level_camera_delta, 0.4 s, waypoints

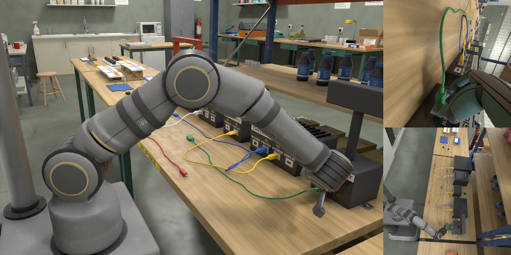R 335 402 659, 69 63 35, -45 0 89, 7, tips 16 26 104, 14 53 105, 5 38 52. Base. Camera 444, 0 35 94, 100 0 0

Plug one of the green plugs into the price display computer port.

R508500499497494498493t500528487i505469484m500500500
